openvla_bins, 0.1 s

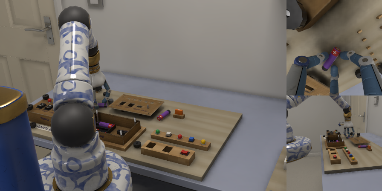R -185 28 1632, 8 85 53, 12 -53 84, 32, tips 0 -23 147, 21 12 147, -21 12 146. Base. Camera 766, -7 -90 -44

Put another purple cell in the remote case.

128 128 128 128 128 128 40 128 130 128 126 128 128 130 127 128 128 128 128
